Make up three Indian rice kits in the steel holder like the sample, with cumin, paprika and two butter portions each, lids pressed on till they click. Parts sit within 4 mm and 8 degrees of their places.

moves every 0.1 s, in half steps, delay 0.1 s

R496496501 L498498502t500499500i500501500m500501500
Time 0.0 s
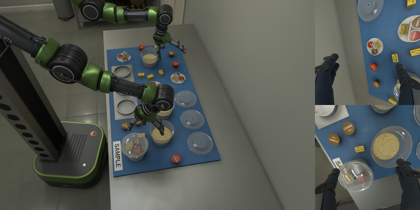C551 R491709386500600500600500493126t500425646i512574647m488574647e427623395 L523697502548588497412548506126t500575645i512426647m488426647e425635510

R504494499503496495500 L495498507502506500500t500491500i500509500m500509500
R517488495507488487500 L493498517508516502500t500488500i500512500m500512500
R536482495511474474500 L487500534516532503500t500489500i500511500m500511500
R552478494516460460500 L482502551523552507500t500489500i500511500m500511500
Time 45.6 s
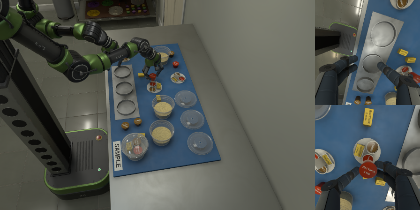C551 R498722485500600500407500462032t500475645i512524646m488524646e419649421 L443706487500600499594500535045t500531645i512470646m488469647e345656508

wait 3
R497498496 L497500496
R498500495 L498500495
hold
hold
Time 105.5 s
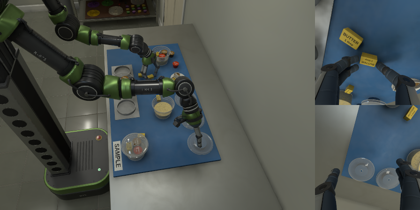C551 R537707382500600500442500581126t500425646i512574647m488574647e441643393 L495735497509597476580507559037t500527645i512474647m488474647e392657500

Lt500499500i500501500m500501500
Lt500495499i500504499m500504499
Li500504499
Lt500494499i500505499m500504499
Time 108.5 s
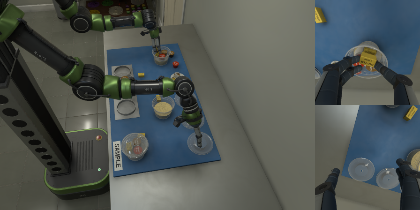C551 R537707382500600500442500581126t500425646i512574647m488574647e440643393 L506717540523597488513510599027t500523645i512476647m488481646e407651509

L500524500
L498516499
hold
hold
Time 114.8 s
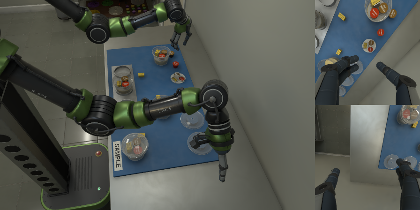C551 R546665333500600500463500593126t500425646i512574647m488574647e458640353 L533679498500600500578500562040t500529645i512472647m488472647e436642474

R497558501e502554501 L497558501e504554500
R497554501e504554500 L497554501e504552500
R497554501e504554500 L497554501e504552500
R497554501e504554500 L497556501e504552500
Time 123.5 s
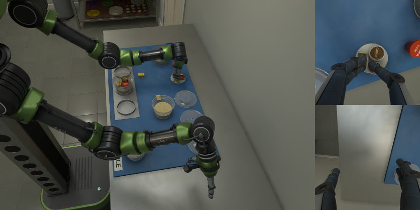C551 R546706333500600500463500593126t500425646i512574647m488574647e458681353 L535731496499600499534502594005t500511645i512489647m488488646e443677472

hold
Lm500499500
L498496499
L498478499
L495458496
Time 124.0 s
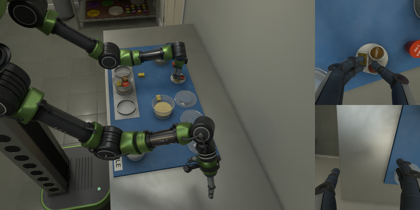C551 R546706333500600500463500593126t500425646i512574647m488574647e458681353 L535731496499600499534502594015t500516645i512484647m488484646e443677472

L483440474498508499500
L468434445498520499500
L450440405498532499500
L435446376498542499500
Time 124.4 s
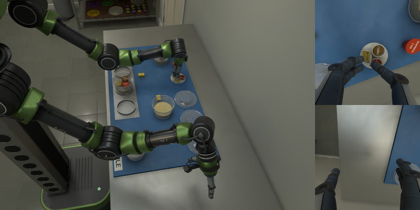C551 R546706333500600500463500593126t500425646i512574647m488574647e458681353 L533724493499600498537502593015t500517645i512484647m488484646e441679471

L424458356498548499500
L421466350498552499500
L420474347496552498500
L420478347496554498500
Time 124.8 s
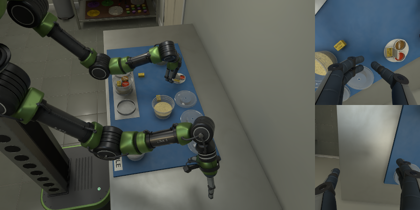C551 R546706333500600500464500593126t500425646i512574647m488574647e458681353 L523716472500600498559502581015t500517645i512484647m488484647e431688463

L421484345496554498500
L419486344496554498500
L419490344496552498500
L419492344496552498500
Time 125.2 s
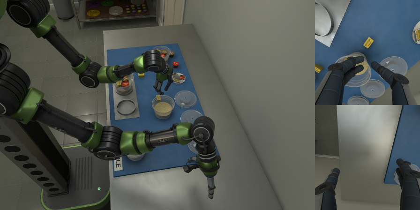C551 R546706333500600500463500593126t500425646i512574647m488574647e458681353 L510713446500600497580502560015t500517645i512484647m488484647e420695455

L419496344496552498500
L420500347496554498500
L421504350496552498500
L423510355496550498500
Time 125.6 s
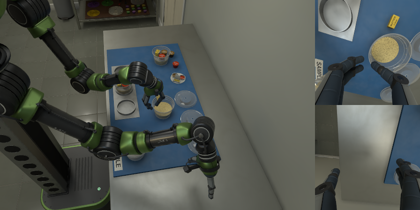C551 R546706333500600500463500593126t500425646i512574647m488574647e458681353 L498712421500600496594501534015t500517645i512484647m488484647e412698449

L431520374499544497500
L446532399499536497500
L466554437498522499500
L481570469
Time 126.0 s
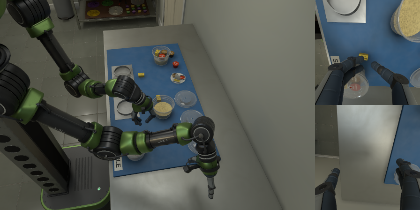C551 R546706333500600500463500593126t500425646i512574647m488574647e458681353 L487715399500600495600500509015t500517645i512484647m488484647e405699444

L492568489
L496554498
L497534501
L497518501
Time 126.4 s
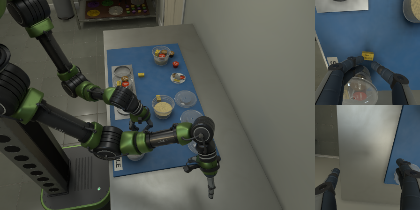C551 R546706333500600500463500593126t500425646i512574647m488574647e458681353 L485726395500600495600500504015t500517645i512484647m488484647e402701445

hold
hold
hold
hold
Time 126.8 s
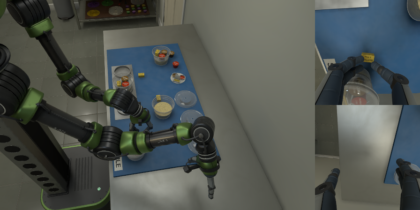C551 R546706333500600500463500593126t500425646i512574647m488574647e458681353 L485728395500600494600500504015t500517645i512484647m488484647e401701446

hold
L498500504
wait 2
L498502504501502498500t500509500i500492500m500491500
L496506503501504498500t500515500i500486500m500485500
L496516503i500487500
L496526503
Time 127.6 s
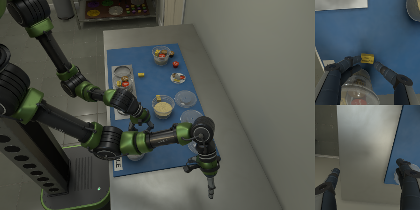C551 R546706333500600500463500593126t500425646i512574647m488574647e458681353 L485729396500600495600500503034t500526645i512475647m488475647e401701446

L496530503
L496528503
L499520502
L499514502
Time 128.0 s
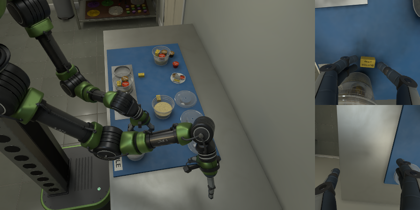C551 R546706333500600500463500593126t500425646i512574647m488574647e458681353 L484734396500600495600500502045t500531645i512470647m488469647e399702447

hold
hold
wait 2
Lt500496500i500505500m500505500
hold
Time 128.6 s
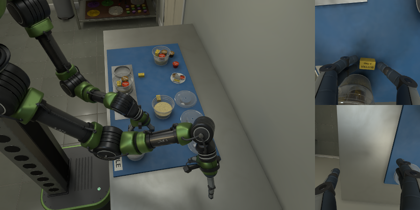C551 R546706333500600500463500593126t500425646i512574647m488574647e458681353 L485735396501600495600500502045t500531645i512470647m488469647e399702447

Lt500496500i500505500m500505500
Lt500496500i500505500m500505500
L497498501t500496500i500504500m500505500
Lt500496500
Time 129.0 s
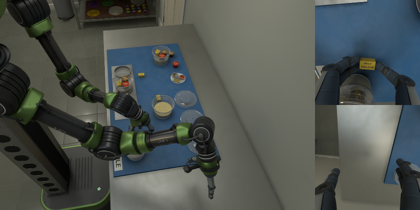C551 R546706333500600500463500593126t500425646i512574647m488574647e458681353 L485735396501600495600500502035t500527645i512475647m488475647e399702447

Lt500498499i500502499m500501499
Lt500495499i500504499m500503499
hold
L497496501t500495499i500505499m500504499
L497486501t500495499m500505499
L497466501
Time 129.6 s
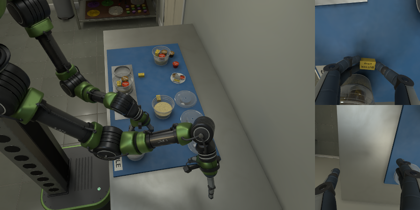C551 R546706333500600500463500593126t500425646i512574647m488574647e458681353 L485735396500600495600500502032t500525645i512477647m488476646e399702447

L499438502
L499410502
L500402504500494500500
L501412512499484502500
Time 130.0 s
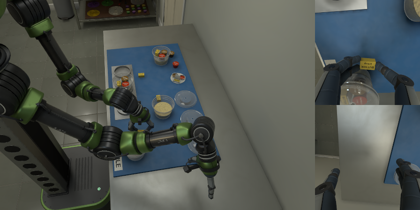C551 R546706333500600500463500593126t500425646i512574647m488574647e458681353 L485725396501600495600499502032t500525645i512477647m488476646e401701446

L508430521497464501500
L514448535496444498500
L519462544492426494500
L520472551487418490500
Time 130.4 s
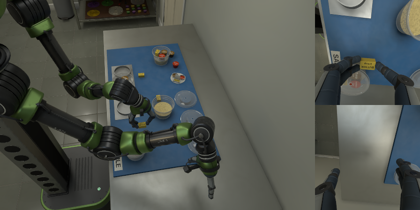C551 R546706333500600500463500593126t500425646i512574647m488574647e458681353 L486714399502600493597500523032t500525645i512477647m488476646e405699443

L520478551483414485500
L520482551477416483500
L518486551475416479500
L518488551471418477500
